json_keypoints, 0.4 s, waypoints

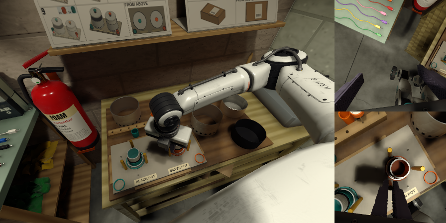R 371 -159 842, 12 -12 -98, -73 -68 0, 10. L 350 360 1158, 0 0 -100, 42 -91 0, 128. Base. Head -26 47. Camera 141 -35 1324, 61 -30 -73, -44 -90 0
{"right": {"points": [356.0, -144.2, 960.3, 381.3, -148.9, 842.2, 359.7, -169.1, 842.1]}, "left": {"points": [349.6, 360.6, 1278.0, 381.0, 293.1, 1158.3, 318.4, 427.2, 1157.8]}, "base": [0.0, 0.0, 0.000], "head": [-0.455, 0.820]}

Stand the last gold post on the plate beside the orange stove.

{"right": {"points": [355.9, -144.3, 968.5, 385.2, -145.2, 850.3, 355.6, -173.0, 850.2]}, "left": {"points": [349.8, 360.6, 1278.0, 381.1, 293.1, 1158.2, 318.6, 427.2, 1157.7]}}
